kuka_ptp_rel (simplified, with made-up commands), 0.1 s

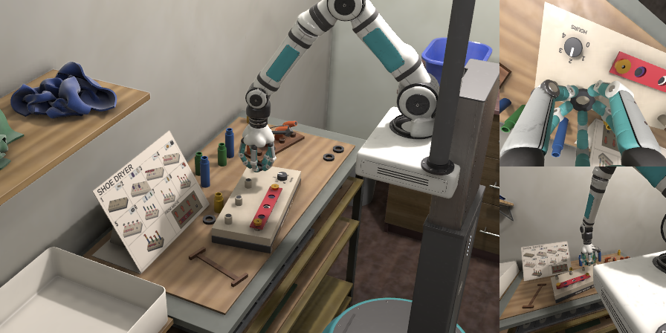R joints -15 34 114 -1 32 -50, 522 119 134, 0 -1 -100, 42 91 -1, 33, tips 0 -25 146, 25 -7 147, 15 20 146, -15 20 146, -24 -7 147. Torso joints 788. Base. Camera -364 1903 1370, 39 -75 -53, -89 -46 0

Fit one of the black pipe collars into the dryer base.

PTP_REL {A1 -1.26, A2 1.26, A3 -1.63, A4 0.01, A5 0.36, A6 1.25}
GRIP(18.8)
